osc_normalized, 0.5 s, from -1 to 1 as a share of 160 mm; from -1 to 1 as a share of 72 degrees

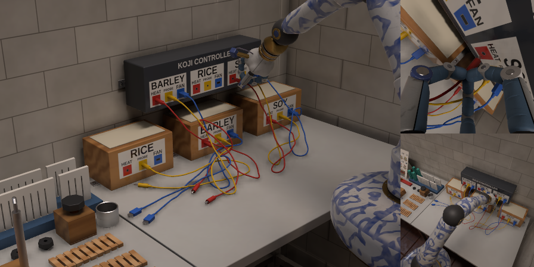R 726 -110 1002, 68 -4 -73, 32 -88 34, 1, tips 0 -9 133, 5 3 130, -8 6 133. Base. Camera -500 1107 1548, 70 -60 -38, -65 -76 -1

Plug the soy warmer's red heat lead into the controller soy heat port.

[0.073, 0.000, 0.002, 0.004, 0.004, -0.007, 1.00, 0.000, 0.000, 0.000, 0.000, 0.000, 0.000, 0.000, 0.000, 0.000, -0.002, 0.000, 0.000]
